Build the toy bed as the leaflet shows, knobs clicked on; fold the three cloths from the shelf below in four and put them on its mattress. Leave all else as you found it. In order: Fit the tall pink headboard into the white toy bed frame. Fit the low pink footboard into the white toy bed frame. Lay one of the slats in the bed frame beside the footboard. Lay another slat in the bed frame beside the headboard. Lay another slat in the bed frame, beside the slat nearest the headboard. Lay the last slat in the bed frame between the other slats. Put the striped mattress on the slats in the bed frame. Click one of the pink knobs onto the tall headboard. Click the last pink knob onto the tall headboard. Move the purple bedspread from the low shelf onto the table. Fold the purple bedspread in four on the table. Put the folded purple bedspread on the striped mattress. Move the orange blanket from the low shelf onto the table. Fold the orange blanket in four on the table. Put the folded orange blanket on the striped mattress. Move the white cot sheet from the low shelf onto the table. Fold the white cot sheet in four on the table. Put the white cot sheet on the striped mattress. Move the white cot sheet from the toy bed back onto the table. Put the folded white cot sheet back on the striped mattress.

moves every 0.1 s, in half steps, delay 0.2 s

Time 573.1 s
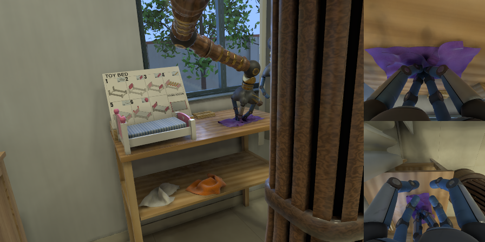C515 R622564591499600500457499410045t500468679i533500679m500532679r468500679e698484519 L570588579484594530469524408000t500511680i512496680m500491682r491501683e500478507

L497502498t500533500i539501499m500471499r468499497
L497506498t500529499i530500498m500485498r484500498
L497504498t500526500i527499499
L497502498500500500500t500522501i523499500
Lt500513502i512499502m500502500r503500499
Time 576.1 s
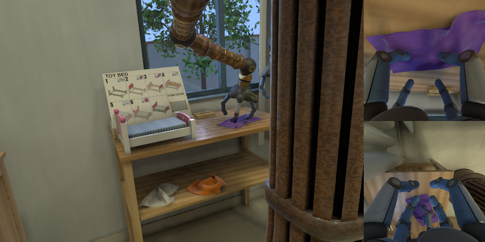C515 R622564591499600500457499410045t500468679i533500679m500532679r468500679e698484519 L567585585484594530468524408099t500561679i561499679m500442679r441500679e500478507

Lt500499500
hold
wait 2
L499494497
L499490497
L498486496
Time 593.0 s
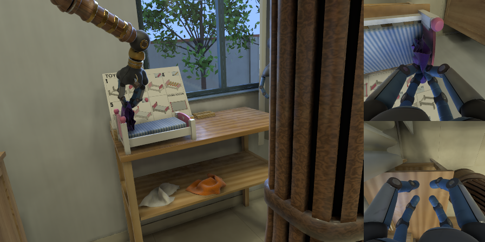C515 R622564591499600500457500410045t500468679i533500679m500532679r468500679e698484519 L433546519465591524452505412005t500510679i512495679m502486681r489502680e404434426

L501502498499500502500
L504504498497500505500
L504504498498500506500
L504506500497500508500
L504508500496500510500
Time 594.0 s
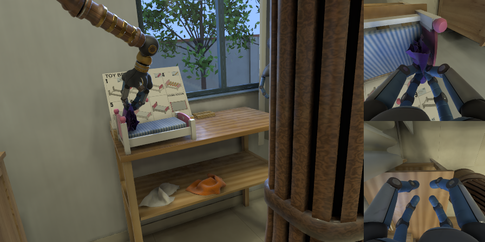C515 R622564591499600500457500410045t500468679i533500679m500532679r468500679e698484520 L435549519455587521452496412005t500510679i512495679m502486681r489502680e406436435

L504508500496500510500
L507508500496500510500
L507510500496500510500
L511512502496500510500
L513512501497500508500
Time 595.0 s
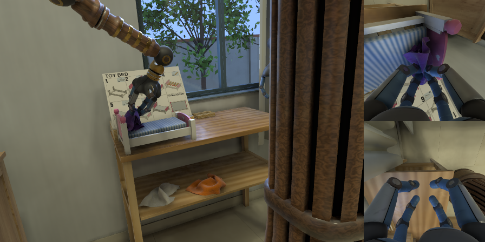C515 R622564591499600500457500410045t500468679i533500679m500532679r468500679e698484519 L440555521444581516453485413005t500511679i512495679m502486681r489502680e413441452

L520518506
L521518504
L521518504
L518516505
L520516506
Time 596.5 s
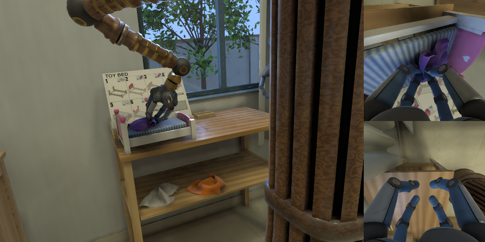C515 R622564591499600500457499410045t500468679i533500679m500532679r468500679e698484519 L456567527444581516453485413005t500511679i512495679m502486681r489502680e422455467

hold
hold
L501498498501500498500t500484489i475504483m498530480r526498481
L503498499503500495500t500504498i495504493m498508490r505498491
L503498499503500492500t500522500i518504499m498483497r480498498
L504498498503500492500t500529503i522504501m498477500r475497501
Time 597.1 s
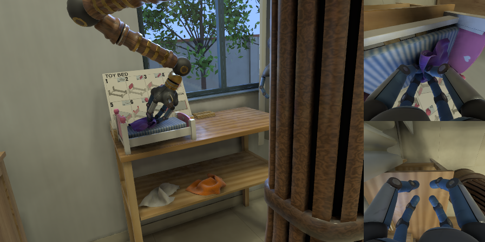C515 R622564591499600500457499410045t500468679i533500679m500532679r468500679e698484519 L457567528445582517453486413005t500511678i512495679m502486681r489502680e422455467

L504498498502500494500t500522501i528503503m499472502r469497503
L504498500502500494500i516501502m500485501r484500502
L504500500503500492500t500502499i515500503m500494500r494500500
L504500498504500493500i515499504
L504500498504500493500i516499504
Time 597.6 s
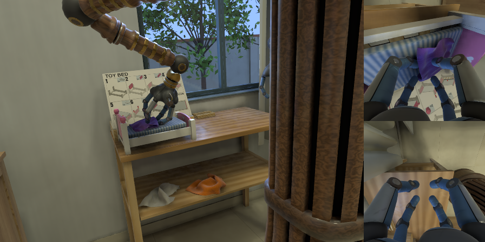C515 R622564591499600500457499410045t500468679i533500679m500532679r468500679e698484519 L458567528450585518453491412060t500540679i531501676m500460679r460500679e420455464

L506502499502500494500i516499504
L506502499502500494500i516498505
L506502499503500492500i516498505
L504504498503500492500i516497505
L504504498504500493500i516497505
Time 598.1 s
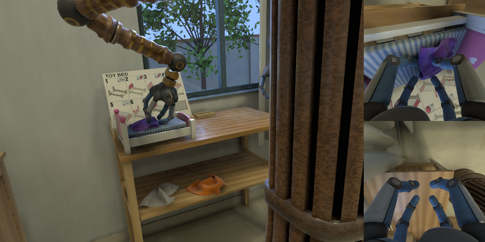C515 R622564591499600500457499410045t500468679i533500679m500532679r468500679e698484519 L460566529455587520452496412061t500540679i536502677m500460679r460500679e417455461

L506502499504500493500i517496505
L506502499502500494500i517496505
L506504499502500494500i517496505
L506504499504500493500
L506504499504500493500i517496505e495502492
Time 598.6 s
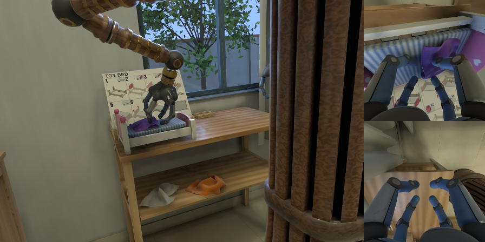C515 R622564591499600500457499410045t500468679i533500679m500532679r468500679e698484519 L461566529461589522452500412061t500540679i539501678m500460679r460500679e415456457

L504504500503498495500
L503504499502498497500
hold
hold
L504500500
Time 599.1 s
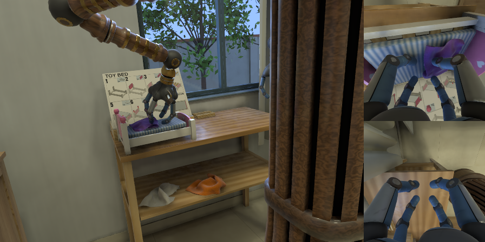C515 R622564591499600500457499410045t500468679i533500679m500532679r468500679e698484519 L462566529465591523453504412061t500540679i540500679m500460679r460500679e414456455

L511496502
L515492502
L518486505i512498503
L519480507499500497500i508499502
L519476507497500493500i502500501
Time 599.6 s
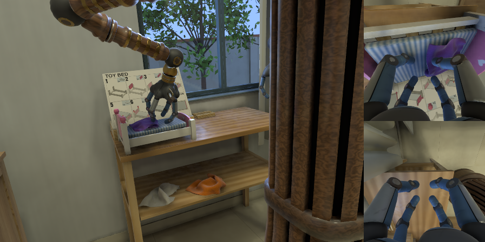C515 R622564591499600500457499410045t500468679i533500679m500532679r468500679e698484519 L464565530465591523453505412061t500540679i546498681m500460679r460500679e414455456

L515474507494498491500i491502498
L510474506492498490500i488502497
Re497502505 L507474507491498487500i489502497e498486499
L507474507493498486500i494501498e498484496
L507474507493498486500e498490496
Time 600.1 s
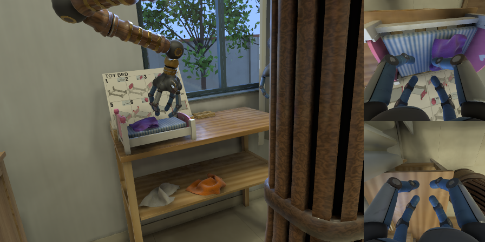C515 R622564591499600500457499410045t500468679i533500679m500532679r468500679e698484519 L470558533472594518454503411061t500540679i544499680m500460679r460500679e415453457

L508474505491500487500
L508476505491500487500
L508476505491498487500
L508474505493498488500
L507474507493498488500
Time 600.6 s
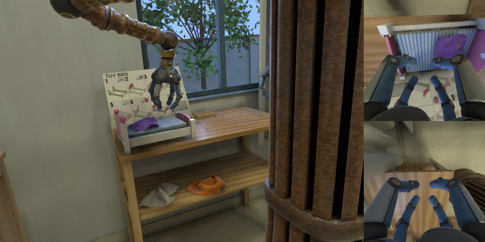C515 R622564591499600500457499410045t500468679i533500679m500532679r468500679e698483519 L473551535484598510455502411061t500540679i540500679m500460679r460500679e415450456

L507476507491498487500
L507476507491498487500
L507480504493498488500
L507482504495500490500
L504486500497500493500e502498504
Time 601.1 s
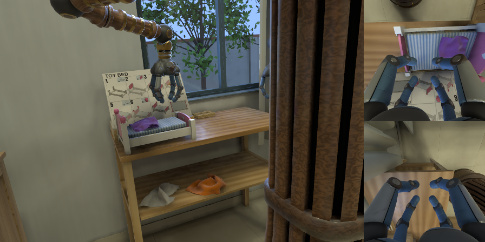C515 R622564591499600500457499410045t500468679i533500679m500532679r468500679e698483519 L475545537495600503457500410061t500540679i540500679m500460679r460500679e415450456

L503490499498498496500
hold
hold
hold
R495496485500502500500i499500500r501500500
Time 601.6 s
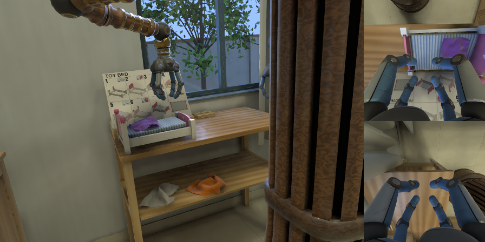C515 R622564591499600500457499410045t500468679i533500679m500532679r468500679e698483519 L477542537499600500458500409061t500540679i540500679m500460679r460500679e415449457

R493494470500506500500
R490494456501510498500 L499498497
R487494442501512498500
R484492428500516500500
R482490417499518502500
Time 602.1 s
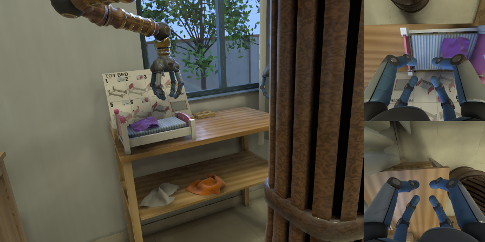C515 R620563584500600500452500412045t500468679i532500679m500532679r468500679e700484517 L477542537499600500458500409061t500540679i540500679m500460679r460500679e415449457

R479490411499518502500
R479492411498520499500
R481492412498520499500
R481492412498520499500
R479492411497520501500
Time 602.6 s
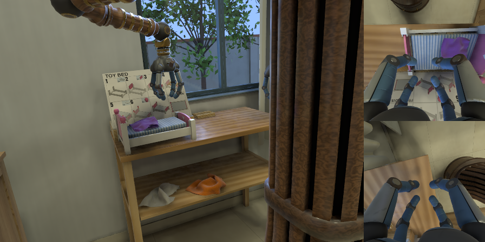C515 R615561561500600501437501422045t500468679i532500679m500532679r468500679e706489509 L477542537499600500458500409061t500540679i540500679m500460679r460500679e415449457

R478494412497520501500
R475502417498518499500
R469514426498518499500e488530500
R463532436497520501500
R456544443497520501500
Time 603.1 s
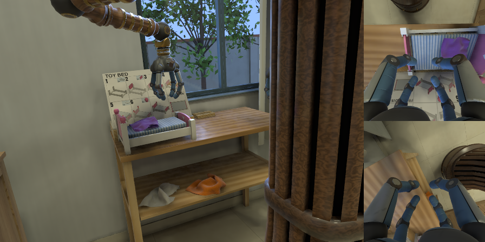C515 R610560540500600501425501434045t500468679i532500679m500532679r468500679e707496502 L477542537499600500458500409061t500540679i540500679m500460679r460500679e415449457

R452550448498518499500
R451554450500518500500
R451556450500518500500
R450556449500518500500 L499498497
R450556452500518500500
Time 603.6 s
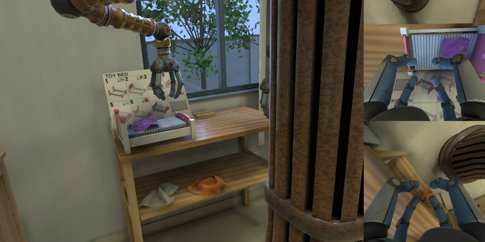C515 R597574524500600500413500451045t500468679i532500679m500532679r468500679e700509502 L477542538499600500458500409061t500540679i540500679m500460679r460500679e415450457

R453558455502518501500
R455562459503514502500
R458568466503510502500
R461572475505504503500e468540484
R464576482508500503500
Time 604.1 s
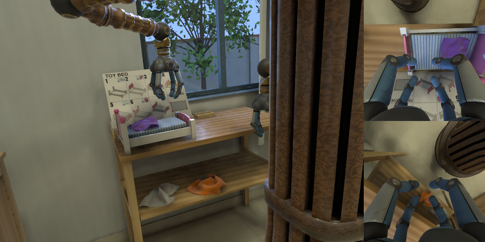C515 R585589513500600501407500464045t500468679i532500679m500532679r468500679e688524500 L477542537499600500458500409061t500540679i540500679m500460679r460500679e415450457

R466578486510500504500
R466578486508500505500
R467576493511500505500
R465574503513500506500e469530485
R463572514519500507500
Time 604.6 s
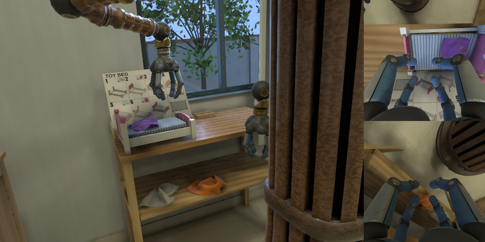C515 R574613508497600508406500466045t500468679i532500679m500532679r468500679e680533496 L477542537499600500458500409061t500540679i540500679m500460679r460500679e415450457

R462568523522500510500
R460568529526500512500
R461566535527500510500
R464556530523500508500e470526481
R470546524519500507500e475522479
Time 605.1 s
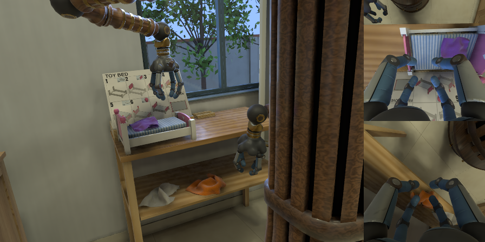C515 R562633514491596527406500466045t500468679i532500679m500532679r468500679e671541493 L476542537499600500458500409061t500540679i540500679m500460679r460500679e415450457

R481534519515500507500e483516486
R487522513511500505500e488512492
R495510508e493506496
hold
hold
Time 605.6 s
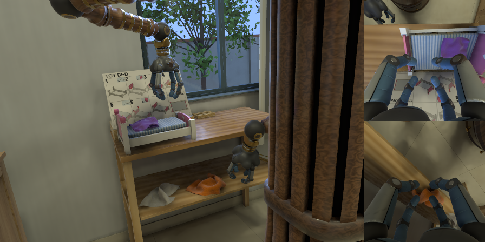C515 R556643520486591539406500466045t500468679i532500679m500532679r468500679e664547489 L476542537499600500458500409061t500540679i540500679m500460679r460500679e415450457

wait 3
R502500501
hold
R502500501
hold
hold
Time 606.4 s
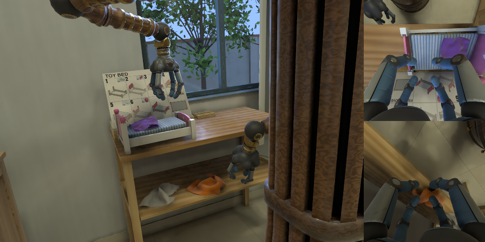C515 R556644521486591540406500466045t500468679i532500679m500532679r468500679e664547489 L476542537499600500458500409061t500540679i540500679m500460679r460500679e415450457

R500500500501498503500t500502500i498500500m500498500r502500500
R499502502500498504500t500504498i495500498m500496498r505500498
R500506504499498509500t500502500i498500500m500498500r501500500
R497508505498498511500
R496510507497498512500
R496512507498496515500
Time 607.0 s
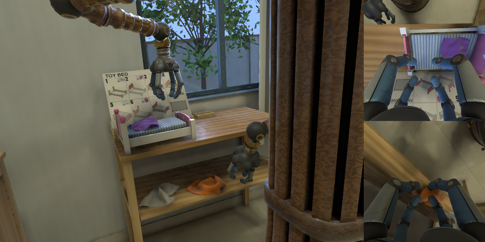C515 R555645522481590539406496465039t500471679i529500679m500530678r471500678e666546489 L476542537499600500458500409061t500540679i540500679m500460679r460500679e415450457

R497512508498496515500
R496512510496496517500
R496512510496496517500
R496512510498496515500
R496512510498496515500
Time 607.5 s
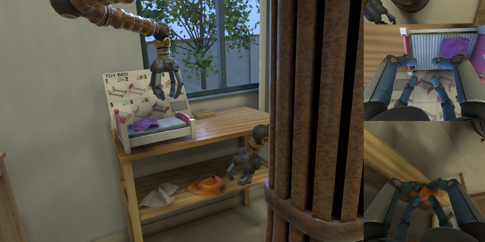C515 R553648524470588536409484463040t500470679i530500679m500530679r470500679e670544489 L476542537499600500458500409061t500540679i540500679m500460679r460500679e415450457

R496512510496496517500
R496514510496496517500
R495512508496496517500
R497512508496498514500
R497512508496498514500
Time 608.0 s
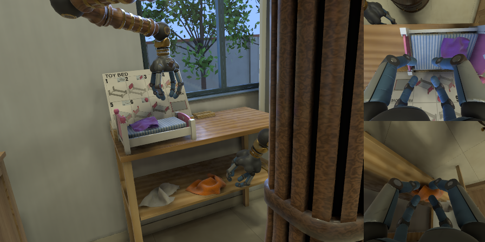C515 R551652527456584532413469460040t500470679i530500679m500530679r470500679e673542489 L476542537499600500458500409061t500540679i540500679m500460679r460500679e415450457

R494514510496496517500
R491514511498496515500
R484514511499498509500
R475516513500498504500
R470518514
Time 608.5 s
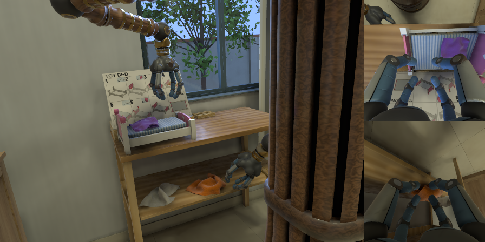C515 R549656530444578528420456459040t500470679i530500679m500530679r470500679e673542490 L477542537499600500458500409061t500540679i540500679m500460679r460500679e415450457

R467518514
R470514514
R475512510
R482510505
R490506505
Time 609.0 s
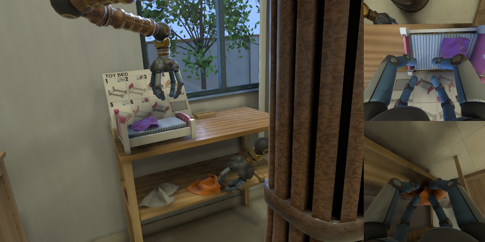C515 R540661534442577527421455459040t500470679i529500679m500530679r470500679e663545493 L476542537499600500458500409061t500540679i540500679m500460679r460500679e415450457

R494502501
hold
Rt500498500
R500500500
Rt500502501i497500500m500498501r503500500
R500500500t500503501i494500500m500496500r505500500
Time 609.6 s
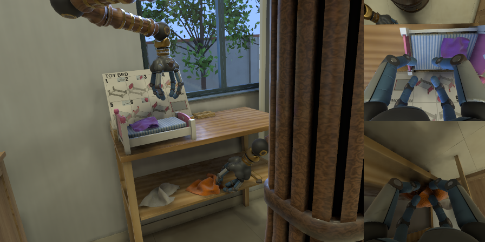C515 R538662535442577527421455459039t500471678i529500679m500530679r470500679e660546494 L476542537499600500458500409061t500540679i540500679m500460679r460500679e415450457

R497502501t500504501m500495500r505500500
Rt500505500i494500500m500494500r506500500
R498502499t500505500i494500500m500495500r506500500
R498502499t500505500i494500500m500494500r506500500
R497502501t500505500i494500499m500494499r506500499
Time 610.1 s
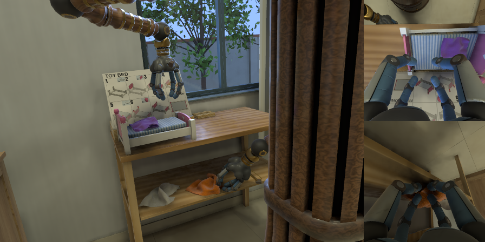C515 R538663535442577527421455459029t500477679i524500679m500525679r475500679e659546494 L476542537499600500458500409061t500540679i540500679m500460679r460500679e415450457

Rt500505500i493500499m500494499r506500499
R498502499t500505500i494500500m500494500r506500500
R497502501t500505500i495500500m500495500r505500500
Rt500505500i494500500m500495500r505500500
R500502500t500505500i494500500m500494500r506500500
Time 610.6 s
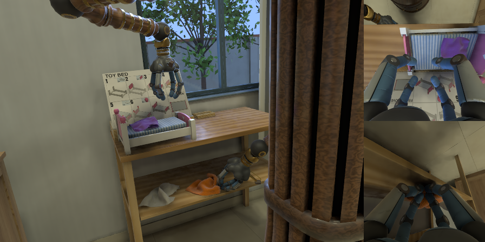C515 R537664535442577527421455459011t500486679i514500679m500516679r485500679e658547494 L476542537499600500458500409061t500540679i540500679m500460679r460500679e415450457

R500502500t500506500i492500500m501493499r506500500
R497502501t500506499i491500500m501491498r508500500
R497504501t500508500i491499499m501489500r509499500
Rt500509499m500489499r510499498
Rt500510497i489498495m501484494r513499495
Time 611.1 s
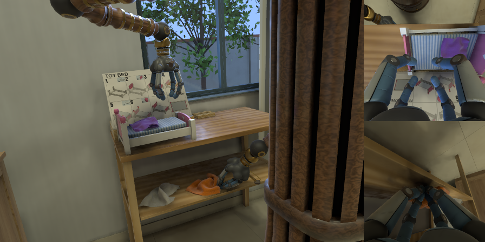C515 R536664536442577527421455459004t500490681i509502683m500513681r489501682e657547494 L477542537499600500458500409061t500540679i540500679m500460679r460500679e415450457

Rt500516490i475497487m501471485r526498487
Rt500525484i463497477m501461476r538498477
Rt500528482i459498473m501458473r542499473
Rt500528483i460498474
hold
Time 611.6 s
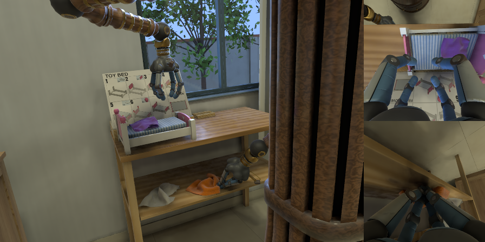C515 R536664536442577528421455459000t500492682i508501683m499510684r491500683e657547494 L477542537499600500458500409061t500540679i540500679m500460679r460500679e415450457

Rm501459474
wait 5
R501504498
R502500497
R508496495r540500474
R510490495
R513482494t500529482
R514478493
R514480493
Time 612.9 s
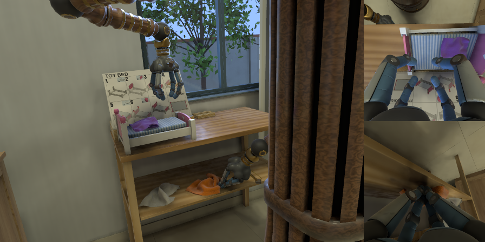C515 R538662535442577527421455459000t500490683i508501683m499510683r491499683e659546494 L476542537499600500458500409061t500540679i540500679m500460679r460500679e415450457

R512480493
R513478494
R513478494
R512482493t500505497i495499498m501495498r505501498
R510486495t500503496i499498496m500497496r502502496
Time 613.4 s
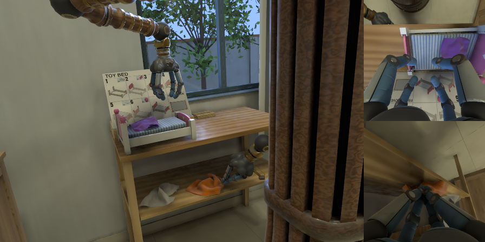C515 R541657534442577528421455459000t500490683i508501683m499510683r491499683e665544494 L476542537499600500458500409061t500540679i540500679m500460679r460500679e415450457

R507488497t500503496
R506492499
Rt500505497i495498496m500494495r506501495
R501498498t500506497i493498496m500491495r508501495
Rt500506497i492498496m500491495r509501495
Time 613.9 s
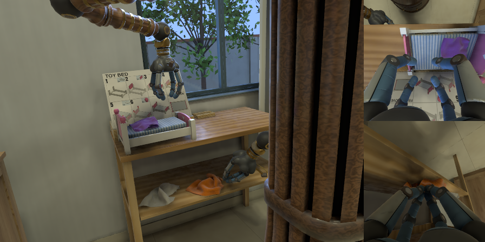C515 R544654533442577527421455459003t500489681i511501681m499512682r488501682e669542494 L476542537499600500458500409061t500540679i540500679m500460679r460500679e415450457

Rt500506496i492498495m500490494
hold
Rt500504497i493498496m500491495r508500495
Rt500494500i504498499m500502498r497500498
R498498499t500479501i520498500m500520500r480500500
R498498499498500499500t500465500i531499500m500531499r466500499
R497498501499500497500t500472499i531500500m501527499
R496496502499500497500t500484498i521500499m501519499r481500499
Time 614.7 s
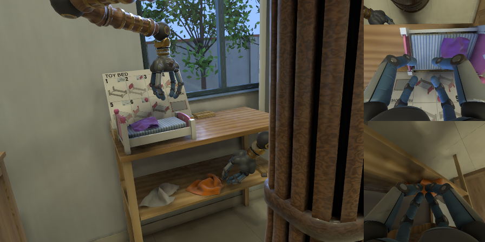C515 R543653533442577527421455459027t500476680i521500679m499522680r478501680e669542494 L477542537499600500458500409061t500540679i540500679m500460679r460500679e415450457

R494496501498500496500t500495499i510500499
R496498502498500496500
R496498500499500494500i501500500e489498510
R497496501499500494500
R496496500498500496500t500501500i499500500
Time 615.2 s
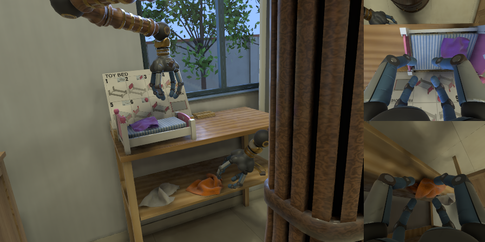C515 R542653534445579526419457460074t500453679i547500679m500547679r453501679e667540498 L476542537499600500458500409061t500540679i540500679m500460679r460500679e415450457

R496498502498500496500m500499500r501499500
R494498501498500496500
R496496502498500496500
R497496501498500496500
R497498501499500497500
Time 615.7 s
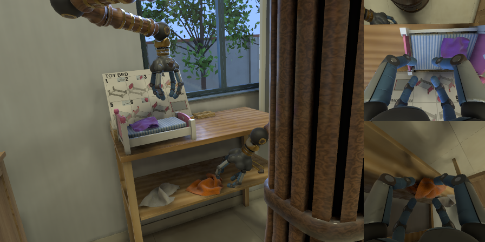C515 R541653534448582524418459461072t500454679i546500679m500546679r454500679e665539501 L476542537499600500458500409061t500540679i540500679m500460679r460500679e415450457

R494498501500500496500
R494496501499500494500
R496496502498500496500
R496498502498500496500
R497498501498500496500
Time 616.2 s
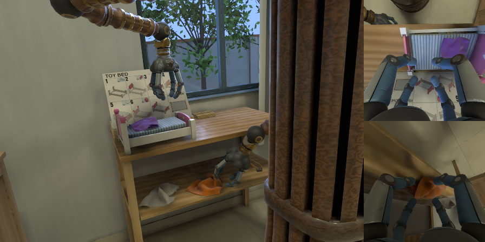C515 R540652535451584523416462461072t500454679i546500679m500546679r454500679e662538504 L476542537499600500458500409061t500540679i540500679m500460679r460500679e415450457

R497496501498500496500
R497496501499500497500
R498498499
R498498499
hold
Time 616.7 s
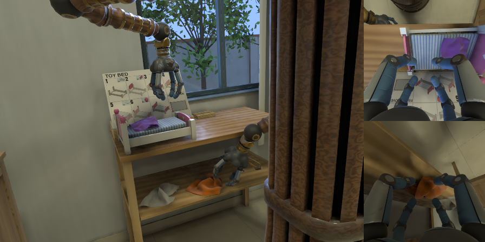C515 R539652535454586522415464462072t500454679i546500679m500546679r454500679e660537508 L476542537499600500458500409061t500540679i540500679m500460679r460500679e415449457

R500500500498500499500
hold
hold
R496498500502500501500t500502500i498500500m500498500r502500500
R491500499503500502500t500503499i495500499m500494498r505500499
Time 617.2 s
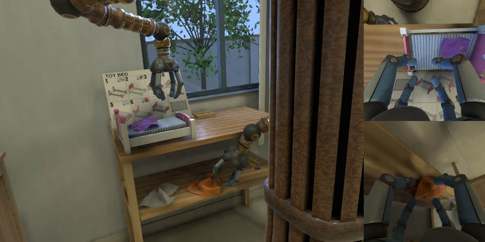C515 R539652535455587521415464462072t500454679i546500679m500546679r454500679e659537508 L476542537499600500458500409061t500540679i540500679m500460679r460500679e415449457

R486502500502500504500t500502500i498500500m500498500r502500500
R479502503501500506500t500503500i496500499m500495499r505500499
R475504505503500507500t500500501i501500501m500502501r499500501
R470506507505500508500
R468504506505500508500
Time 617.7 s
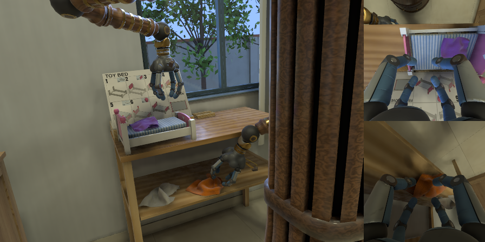C515 R534653536452585522416462462064t500458678i542500678m500541678r459500678e657538507 L476542537499600500458500409061t500540679i540500679m500460679r460500679e415449457

R471506505505500508500m500501500
R475510505505500508500
R481514504503500507500
R490518501
R497520498
